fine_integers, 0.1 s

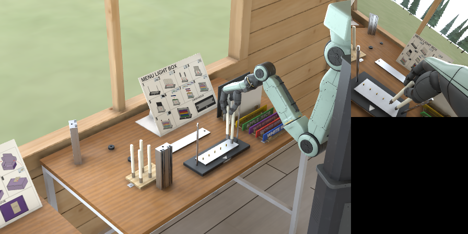R 467 271 220, -1 10 -99, 82 57 5, 0, tips 19 47 148, 32 70 150, 7 63 148, -13 52 67. Base. Camera -1341 904 1344, 84 -18 -52, -21 -98 -1
46707,27061,22020,-14228,-27371,-1370,0,1931,4749,14777,3162,6997,14991,748,6321,14835,-1343,5215,6698,0,0,0

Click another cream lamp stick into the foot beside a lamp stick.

46682,26978,21812,-12399,-28246,-1477,0,2145,5218,14648,2953,6261,14782,777,6607,14955,-1342,5223,6700,-2,0,1
